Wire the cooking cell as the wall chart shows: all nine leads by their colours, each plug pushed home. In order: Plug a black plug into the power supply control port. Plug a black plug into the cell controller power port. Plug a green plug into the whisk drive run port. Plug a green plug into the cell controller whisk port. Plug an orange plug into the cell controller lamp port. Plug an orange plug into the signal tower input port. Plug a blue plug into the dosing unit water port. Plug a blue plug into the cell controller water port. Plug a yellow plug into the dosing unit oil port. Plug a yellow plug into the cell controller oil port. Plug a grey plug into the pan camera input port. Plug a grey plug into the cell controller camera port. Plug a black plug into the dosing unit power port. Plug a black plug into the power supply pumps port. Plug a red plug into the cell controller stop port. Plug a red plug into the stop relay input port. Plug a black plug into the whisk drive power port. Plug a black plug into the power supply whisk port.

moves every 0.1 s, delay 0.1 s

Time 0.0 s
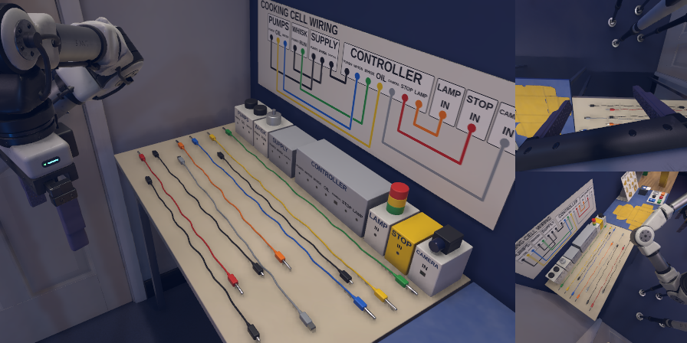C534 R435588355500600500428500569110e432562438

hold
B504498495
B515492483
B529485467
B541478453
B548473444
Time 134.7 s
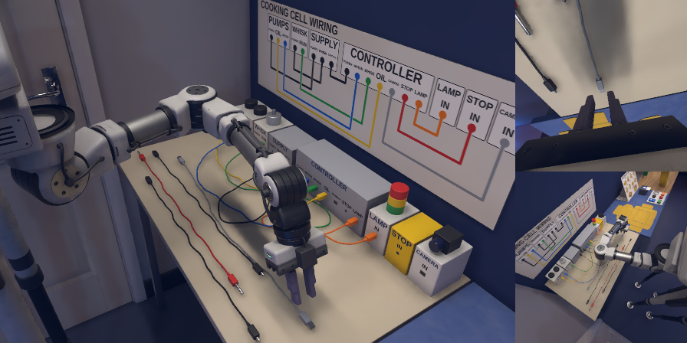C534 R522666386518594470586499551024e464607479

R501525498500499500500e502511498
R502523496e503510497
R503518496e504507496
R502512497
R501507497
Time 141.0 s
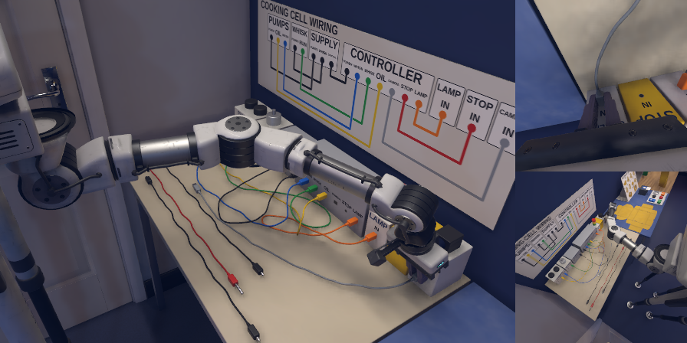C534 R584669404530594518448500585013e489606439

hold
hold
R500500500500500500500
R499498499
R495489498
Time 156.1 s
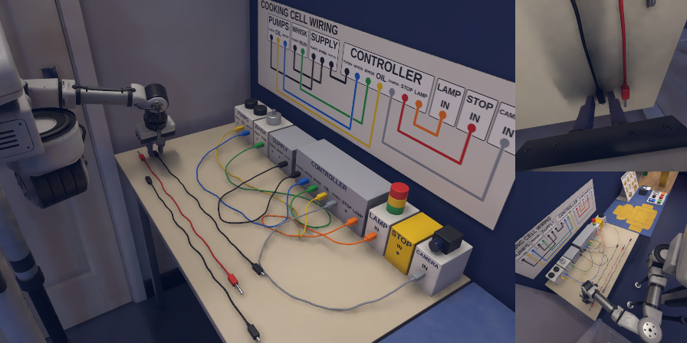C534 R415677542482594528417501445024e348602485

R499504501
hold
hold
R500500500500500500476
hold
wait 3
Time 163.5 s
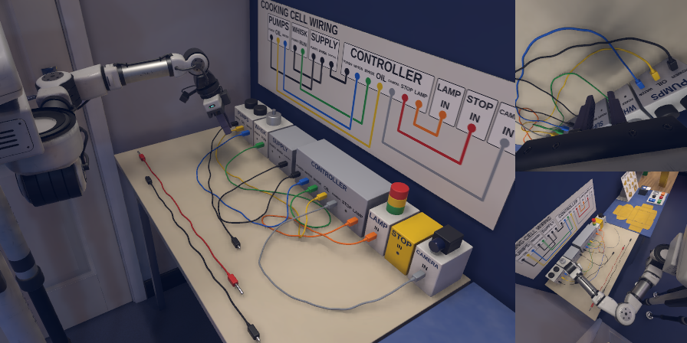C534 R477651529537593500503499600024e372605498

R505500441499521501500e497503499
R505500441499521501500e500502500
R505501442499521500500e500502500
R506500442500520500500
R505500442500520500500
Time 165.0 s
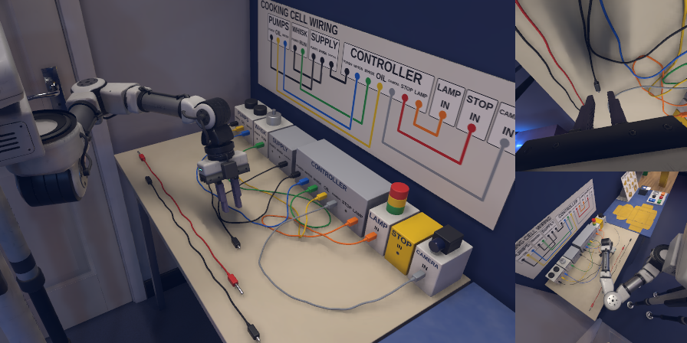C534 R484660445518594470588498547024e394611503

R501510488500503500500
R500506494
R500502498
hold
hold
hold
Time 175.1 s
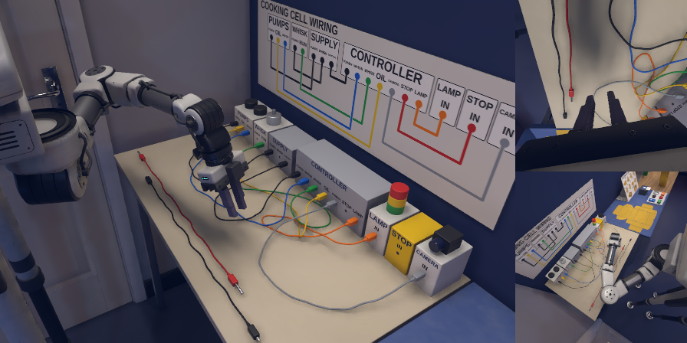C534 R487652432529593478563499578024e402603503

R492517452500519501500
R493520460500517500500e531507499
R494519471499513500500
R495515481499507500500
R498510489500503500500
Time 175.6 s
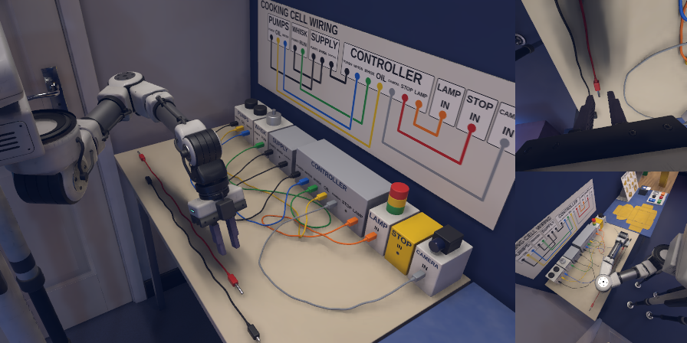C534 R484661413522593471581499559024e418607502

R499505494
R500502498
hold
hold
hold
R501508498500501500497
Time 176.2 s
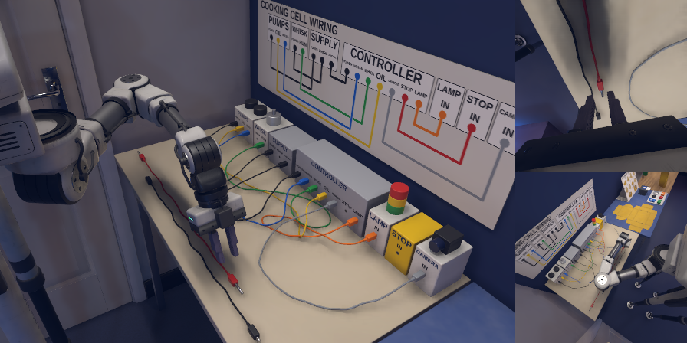C534 R483663412521593472581499558024e419608502

R502516497500503500500
R503523495500504500500
R503525494500504500500
R503522493
R503517495500501500500
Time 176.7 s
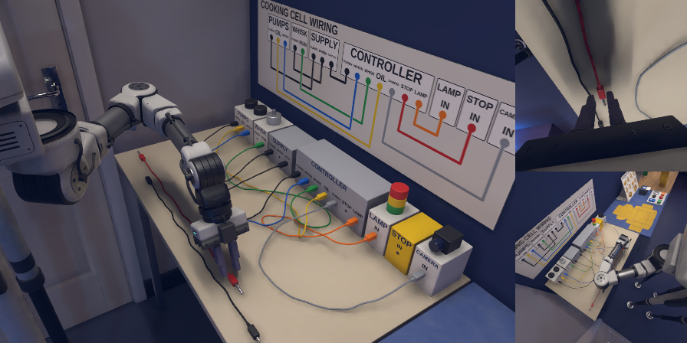C534 R485673409520593470585499553021e423614501

R503512496e506503499
R502508498
R501504499
hold
hold
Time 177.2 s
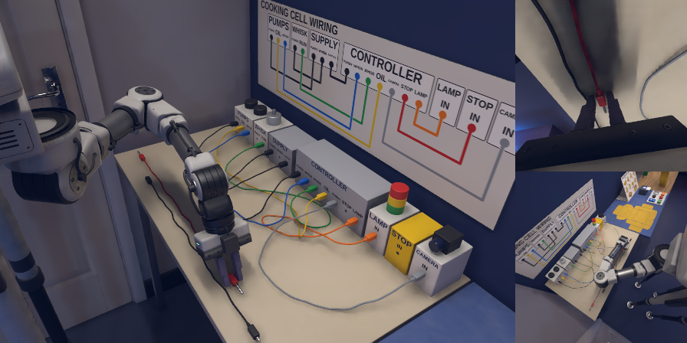C534 R486677408519593470585499553021e425615500

R500500500500500500479
hold
hold
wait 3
R501495501500499500500
R504485503500497500500
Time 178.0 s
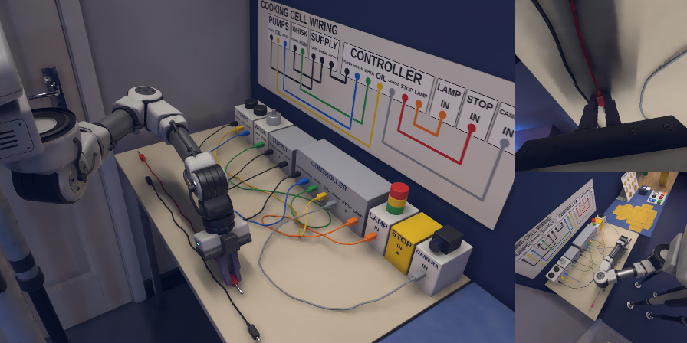C534 R486677408519593470585499553013e425615500

R507476505500492500500
R509471507500486500500
R512471509500482500500
R515474512500481500500
R519479516500480500500e501483499
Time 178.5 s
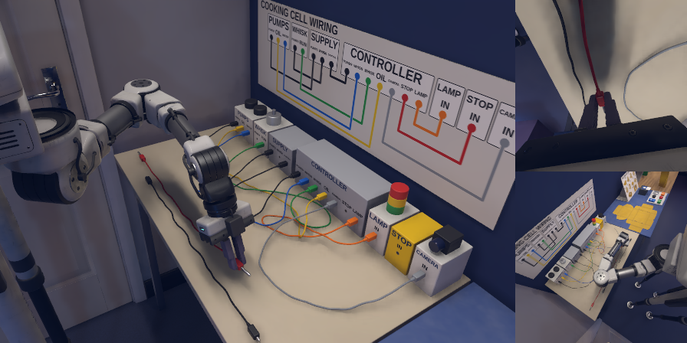C534 R490664412525593475571500570013e425608501

R522485519500480500500
R525490520500480500500
R526495521500480500500
R526499521500480500500
R526500522501480500500
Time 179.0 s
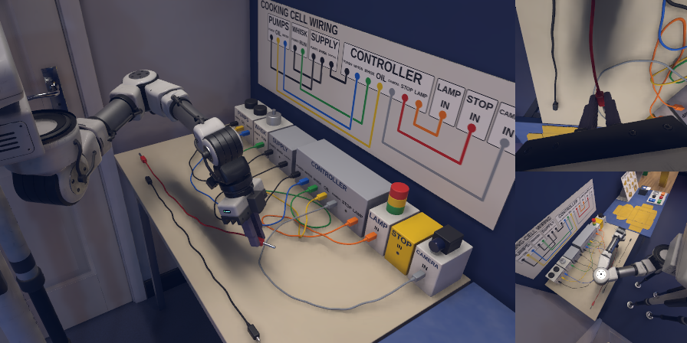C534 R502658422532594485542501591013e427604500

R526500522501480500500
R526500522500480499500e510494496
R525501521500481499500
R526501522500481500500
R526503521500480500500
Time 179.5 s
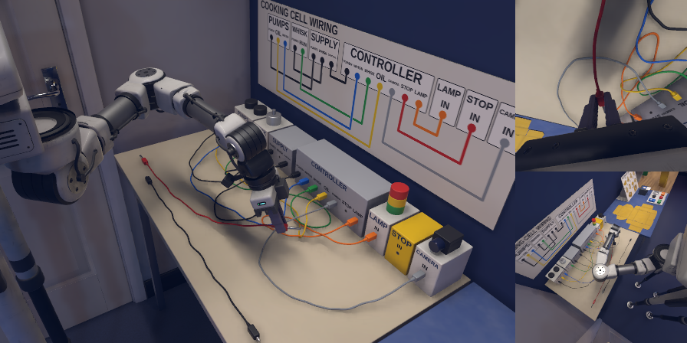C534 R516658433535594497508501600013e432603498

R526504521501480500500
R526506520501480499500e517499493
R526508519500480499500e516498493
R526510518500480499500e518502492
R526511518500480500500e518506492
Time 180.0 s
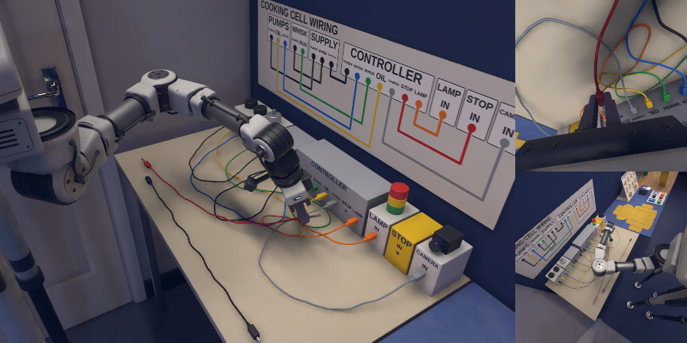C534 R529662444533594509471501596013e441603494

R524510517500482500500e517505492
R519510514500486500500
R515508510501491499500
R511506507
R508503505500499500500
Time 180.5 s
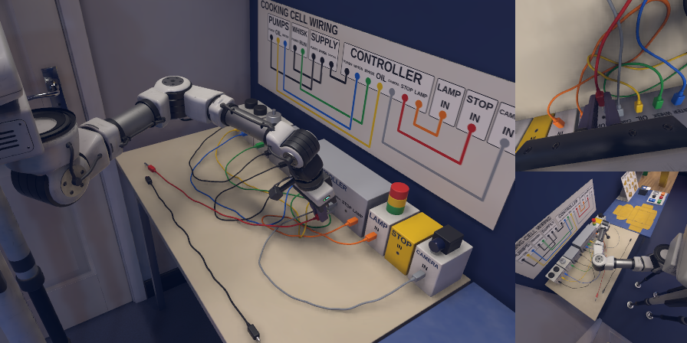C534 R540667451530594517448501586013e448606491

hold
R501500501
hold
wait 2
R505500497
R509500495
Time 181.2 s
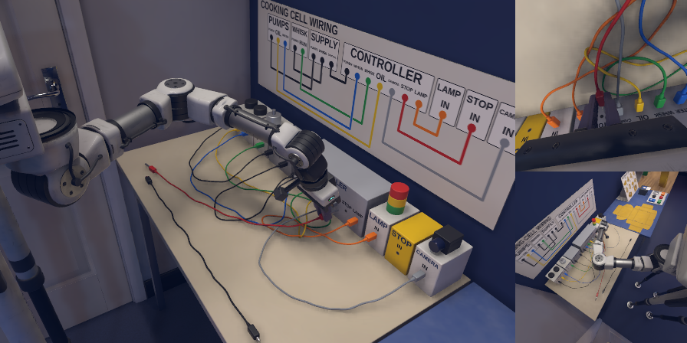C534 R541668452530594517448501585013e449606490

R510500497
R508500500
R506500503
R506500503500500499500
R508500505
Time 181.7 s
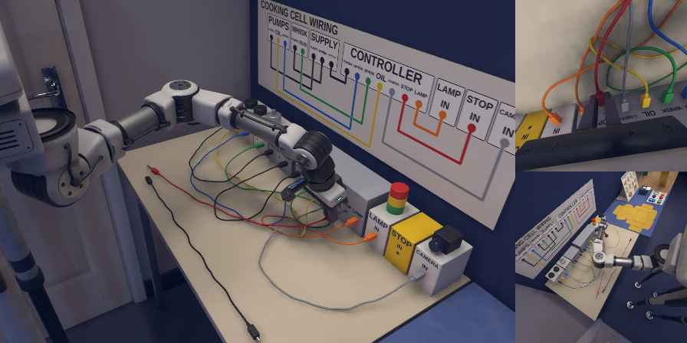C534 R545668452530594517448501585013e452607489

R510500506501500498500e503498498
R513500508e504496497
R512499508e506498496
R511499507
R511499507
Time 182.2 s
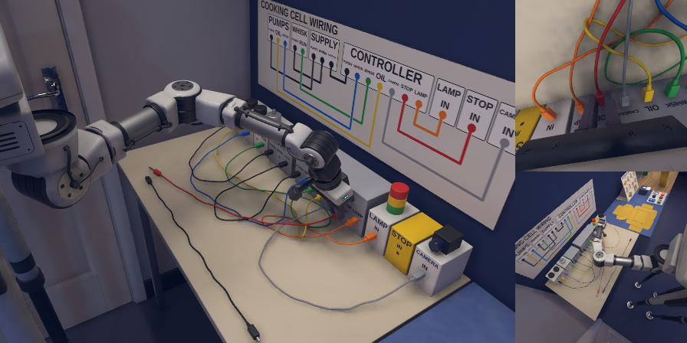C534 R550668454530594517448501585013e454607487

R510499507
R509499506
hold
R506499504
hold
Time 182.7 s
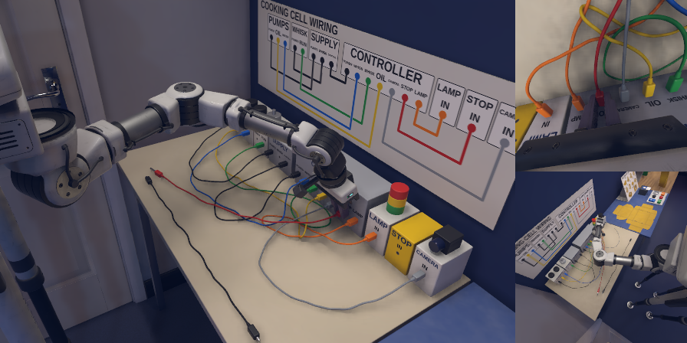C534 R552668456530594517448501585013e455607486

hold
R503499502
R500499501501500498514
R500499500501500498511
hold
R499499500
R498499500500500500500
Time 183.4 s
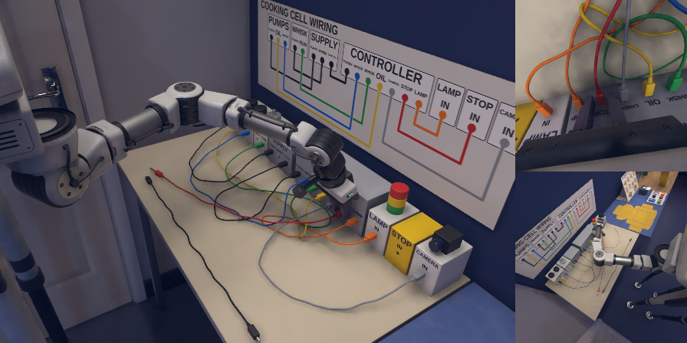C534 R552668456531593518448501585024e455607487

R494490499
R488478497500499500500
R478468499500494500500e487479507
R470466502500489500500
R463472508500485500500
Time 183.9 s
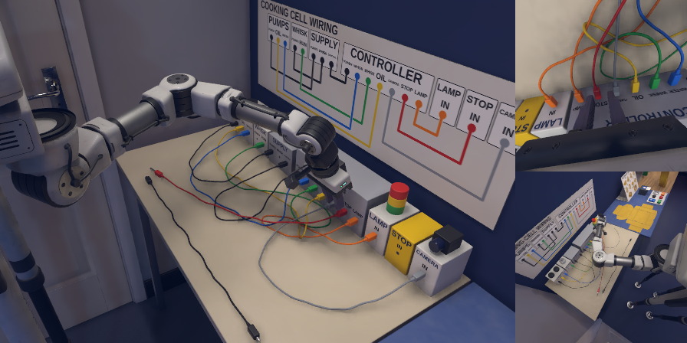C534 R544656456530593520442501581024e449600490

R459482514500482501500
R456491520500480501500e470490514
R455498523500480501500e468493514
R455500524500480501500e467495513
R456501523499480501500e466497512
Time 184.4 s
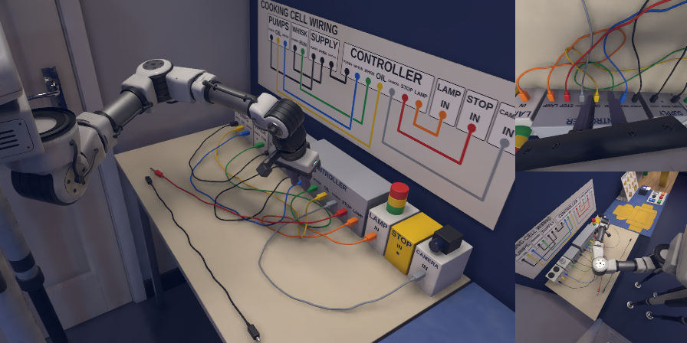C534 R522651465521593529418501557024e434596497

R455501523499480500500e465497510
R455500523500481500500
R455500523500481501500
R455500522500480501500
R455501522500480501500e461498505
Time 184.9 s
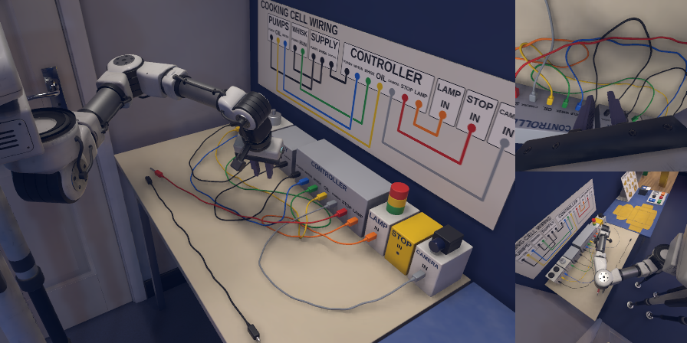C534 R498651477510594534403501525024e414595502

R456500522500481501500e461497503
R456500522499481501500e460498501
R456500522499480500500e460500499
R455500522500480500500e459488495
R455500521500481500500e458480491
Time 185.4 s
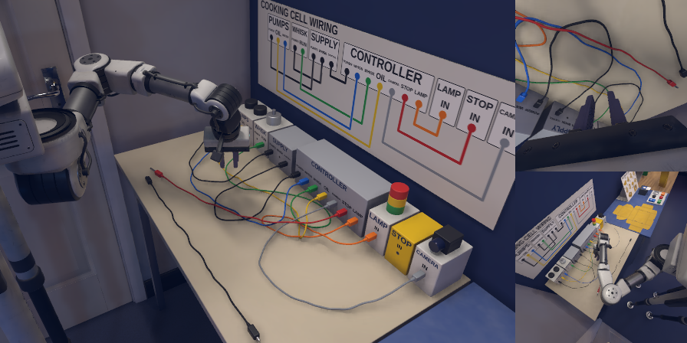C534 R475651488498594534400501490024e393593502

R455500521500481501500e459484490
R456500521500481501500e460494490
R456500522500480500500e460500489
R456501521500480500500e461500487
R456503520499481500500
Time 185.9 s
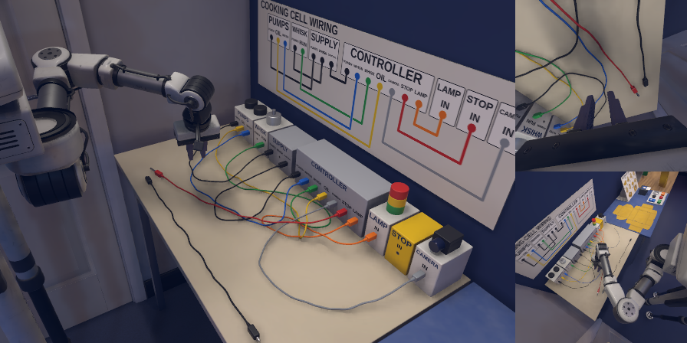C534 R452652499486594531410501456024e372589496

R457506520500481500500
R458512520500481500500
R461518518500481501500
R468520514500484501500e479506490
R476519510500487500500
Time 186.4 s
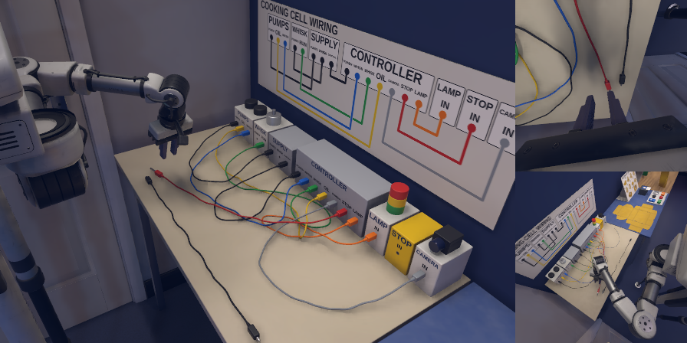C534 R431659509477594524429501429024e356593489

R485514507500493500500
R491510505
R495505503
R498502501500500500500
hold
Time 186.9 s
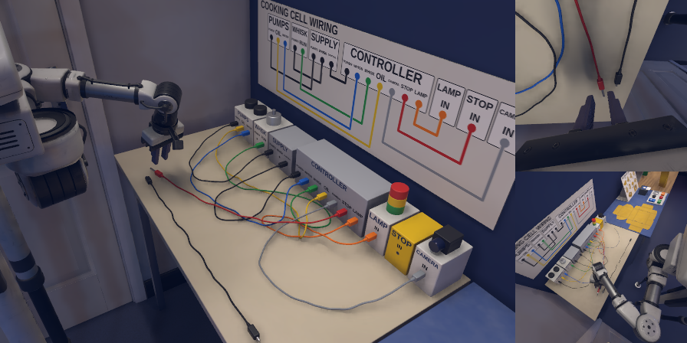C534 R426663511476594522434501425024e353595487

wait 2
R499507501
R497516501500501500500
R495523502500502500500
R495525503500502500500
R495522504
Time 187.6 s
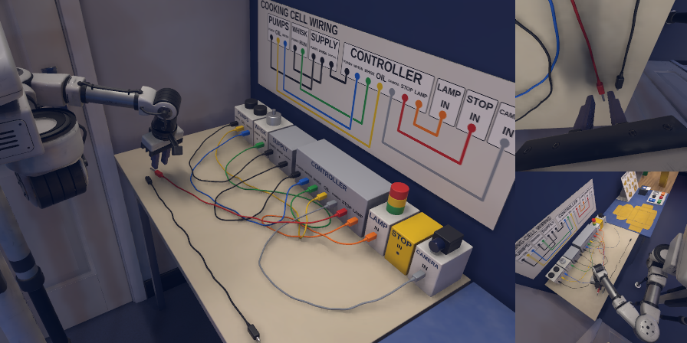C534 R425670512476594523432501426024e351600487

R496518504e499506500
R497512503
R498508502
R499504501
hold
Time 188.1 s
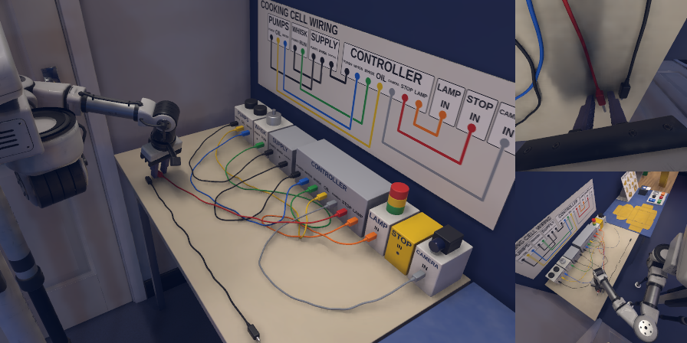C534 R423678513476594523432501426024e351602487

R500500500
R500500500500500500476
hold
hold
hold
hold
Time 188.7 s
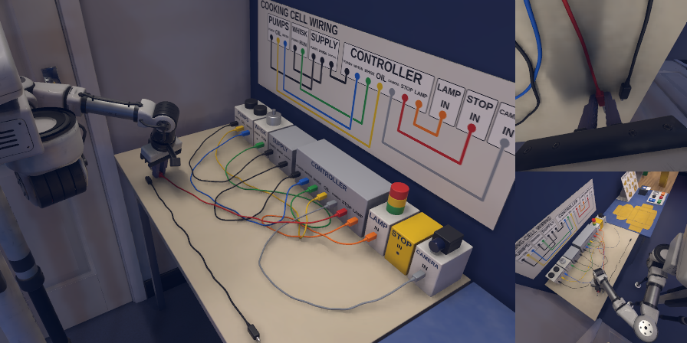C534 R423678514476594523432501426013e351602487

hold
R502493498500501500500
R505482496500503500500
R510469492500507500500
R517459487500512500500e505477500
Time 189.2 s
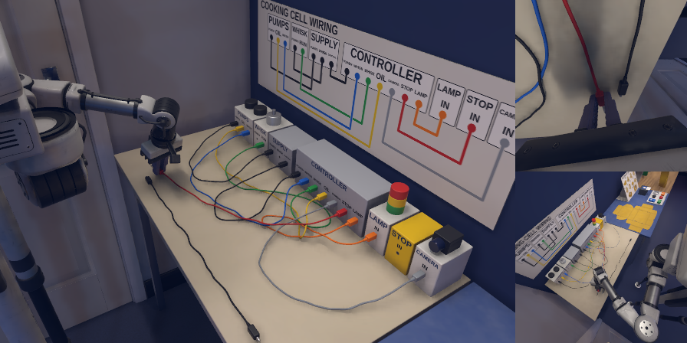C534 R425671512477594524429501430013e351599487

R526461479500515500500e514478505
R535472471500516500500e524485512
R541486466500517500500e533490517
R544495464500517500500
R545499463499517500500
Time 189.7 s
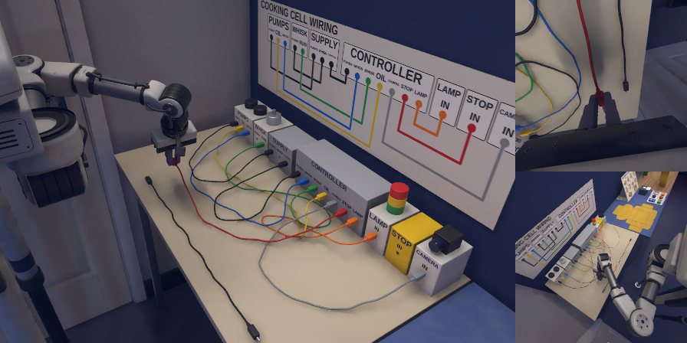C534 R443658497485594530411501454013e364592493

R546500463499517500500
R545501463500517500500e552499517
R545500463500517500500e555497513
R545500463500517499500e556498509
R546500463500517499500e558501506
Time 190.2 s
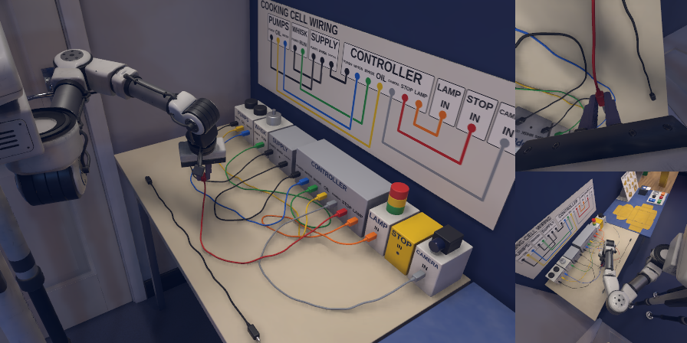C534 R467658477495594533402501483013e393591501

R546500463500517500500e560501502
R546500463500517500500e559501498
R545500463500517500500e557502494
R545500463499518499500e554503490
R546500462499518499500e552502487
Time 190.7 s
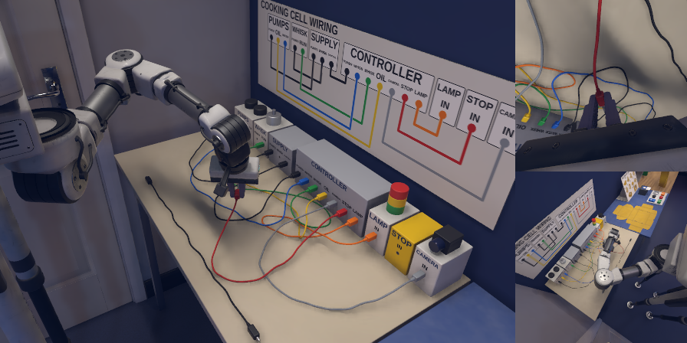C534 R491658458505594533401500514013e423592499

R546500463500517499500e551501484
R546500463500517500500e550502481
R545500462500517500500e547503479
R545500462500518500500e544504477
R546500462500518499500e541503475
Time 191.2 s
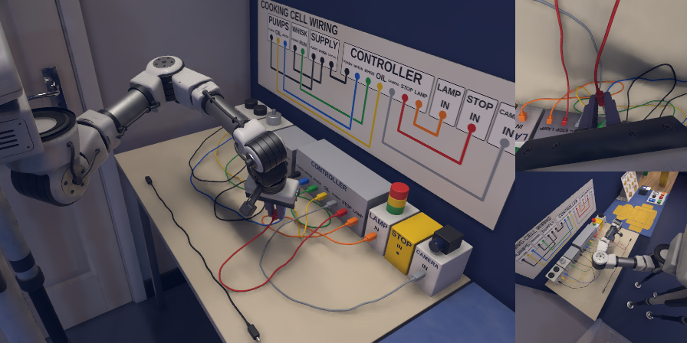C534 R515658438515594530410500544013e449593489

R546500462499517499500e538504474
R545499462499517499500e536504472
R546500463500517499500e534505471
R548502466500518499500e532504469
R550507472500518500500
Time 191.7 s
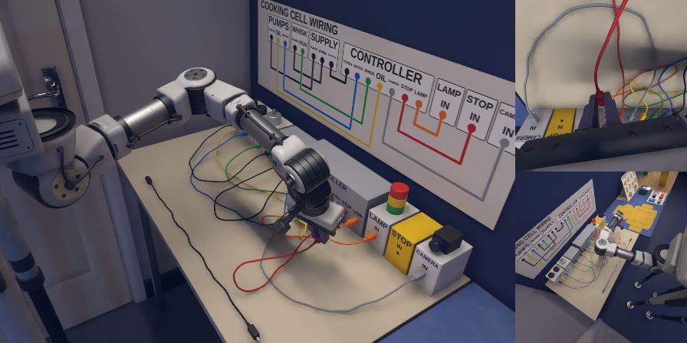C534 R539659419524594524428501569013e468595474

R552513482500517500500
R548517491500515499500
R540517499499513499500
R529514503499509499500e507510492
R519510504e504503494
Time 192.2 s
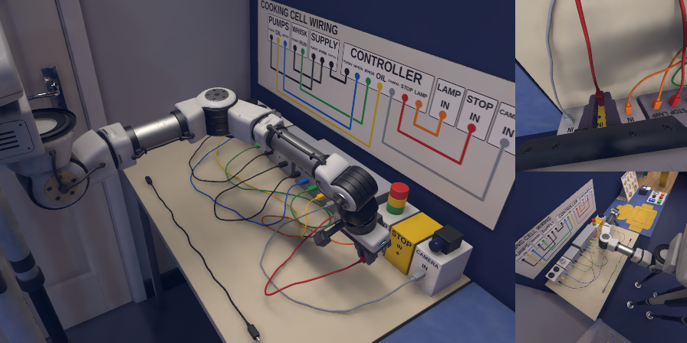C534 R561666414529594517447501585013e477603463

R510506503e502503497
R504502502e501504499
hold
R500500501
hold
hold
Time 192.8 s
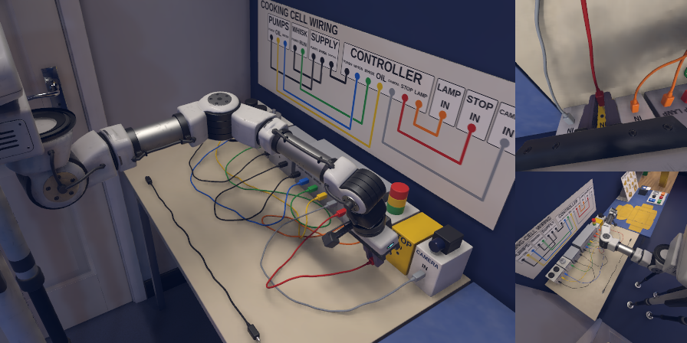C534 R564668415529594517448501585013e478604462

hold
R504500498
R508500496
R510500497
R509500501
R507500503
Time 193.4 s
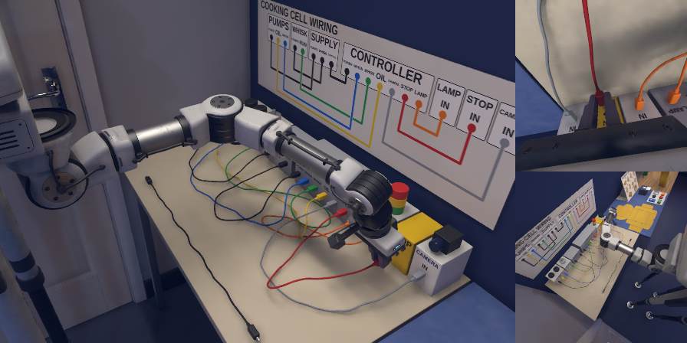C534 R567668414529594517448501585013e480604459

R506500504
R508500505501500499500
R510501507501500498500
R512500509e502498497
R511499508
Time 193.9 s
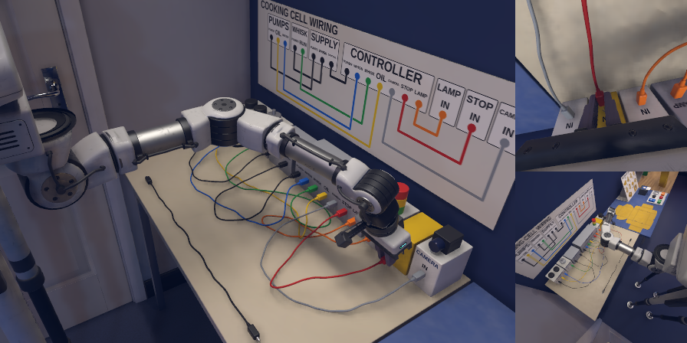C534 R572669417531594517448501585013e481605458

R511499508
R511499508
R511499508
R509499507
hold
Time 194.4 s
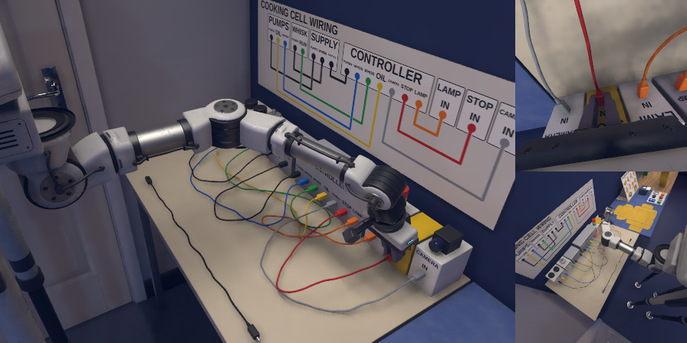C534 R575669419530594517448501585013e482605456

R506499505
hold
R506499505501500498500
hold
R503500504
R501500502501500498515
R500500502501500498511
hold
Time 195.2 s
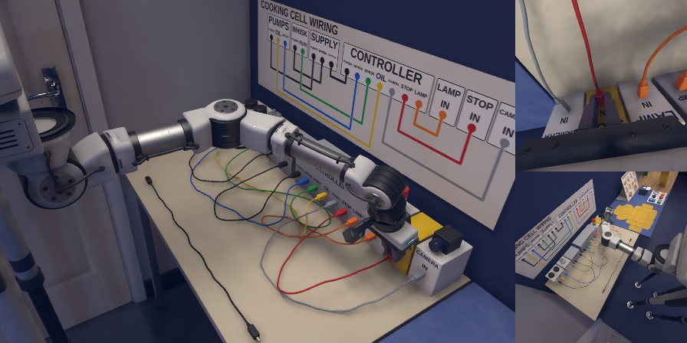C534 R575669419530594517448501586013e482605457

hold
hold
hold
R499498499
R494488498
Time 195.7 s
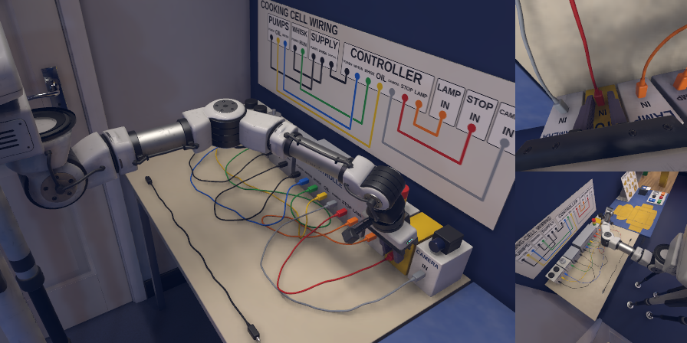C534 R575668419531593518448501586024e481605457

R488477498500499500500e495484507
R477467500500495501500e489476513
R467463504500491501500
R458471513500488500500
R452483522500486500500
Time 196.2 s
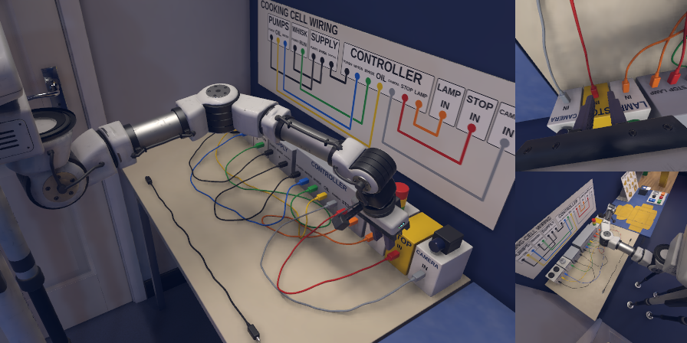C534 R564654420530593520441501581024e475595465

R449494528500485501500e470488533
R449498530500485501500e468490532
R448500531500485501500e466492531
R448501531500484501500e465496530
R449501531500484501500e463495528
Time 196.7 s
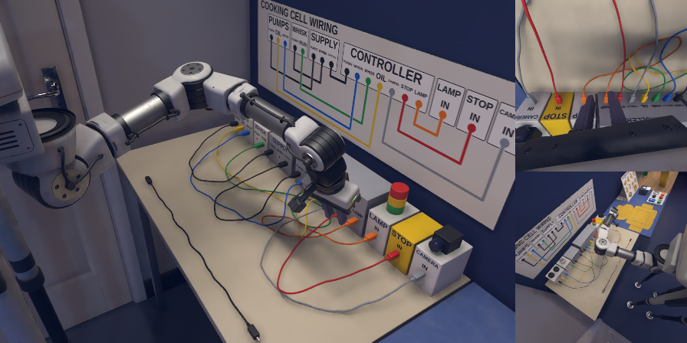C534 R538651434524593527422502563024e458591482

R449501530499485501500e461496526
R448501531500485501500e459496524
R448501531500484501500e457495522
R449500530500484501500
R449500530500485501500
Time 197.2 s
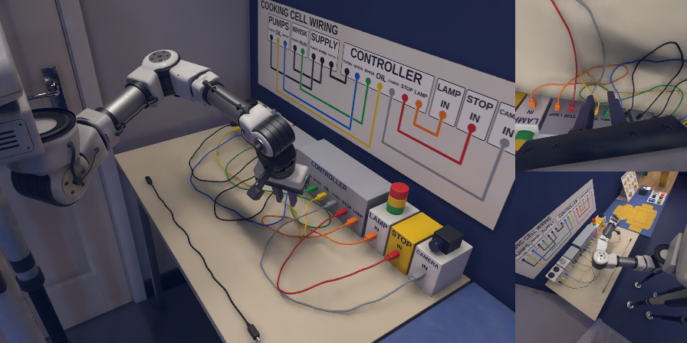C534 R511651449515594532408502539024e436588494

R448501530499485501500
R448501530499484501500e448499513
R448500530500484500500e445496509
R449500529500485500500e443497506
R449500529500485501500e442499503
